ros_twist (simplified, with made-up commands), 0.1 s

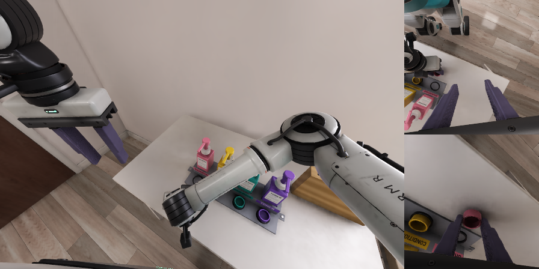R 354 76 27, 42 3 -91, -7 100 0, 39. L 320 250 318, 0 0 -100, -13 99 0, 56. Base. Camera 151 8 586, 71 7 -71, 10 -100 0

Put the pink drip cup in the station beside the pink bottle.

right_twist: {linear: {x: 0.050, y: -0.002, z: 0.084}, angular: {x: 0.01, y: 0.00, z: -0.35}}
right_gripper: {position: 0.035}
left_twist: {linear: {x: 0.000, y: 0.000, z: 0.000}, angular: {x: 0.00, y: 0.00, z: 0.00}}
left_gripper: {position: 0.056}
cmd_vel: {linear: {x: 0.000, y: 0.000}, angular: {z: 0.00}}
